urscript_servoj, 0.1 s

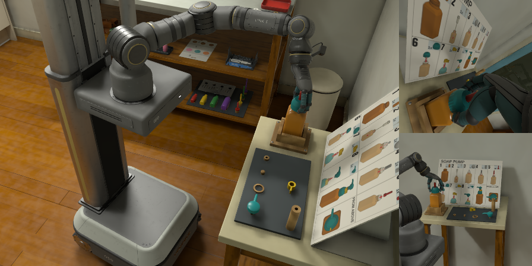R joints -67 83 -96 72 56 77 53, 561 149 142, -3 0 -100, 54 -84 -2, 45, tips 9 10 104, 22 67 105, 5 68 106. Torso joints 529. Base. Camera 711 -759 812, -34 65 -68, 87 49 3
servoj([-1.1779, 1.4534, -1.6841, 1.2624, 0.9830, 1.3400, 0.9230])
rq_move(112)
set_thumb([0.009, 0.010, 0.104])
set_index([0.022, 0.067, 0.105])
set_middle([0.005, 0.068, 0.106])
set_torso([0.529])
set_base([0.000, 0.000, 0.0000])

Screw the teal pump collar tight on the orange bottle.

servoj([-1.1771, 1.4538, -1.6845, 1.2613, 0.9828, 1.3415, 0.9248])
rq_move(60)
set_thumb([0.011, 0.001, 0.104])
set_index([0.021, 0.076, 0.105])
set_middle([0.005, 0.076, 0.106])
